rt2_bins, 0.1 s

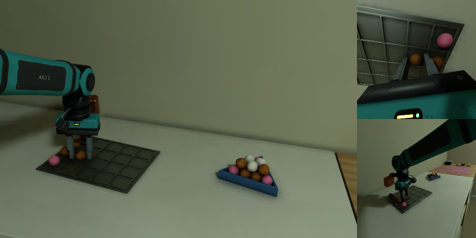R 751 267 23, 0 0 -100, -59 81 0, 39. Camera 166 -444 558, 76 50 -42, 56 -83 5

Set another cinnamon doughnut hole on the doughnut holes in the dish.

0 128 128 128 128 127 128 171
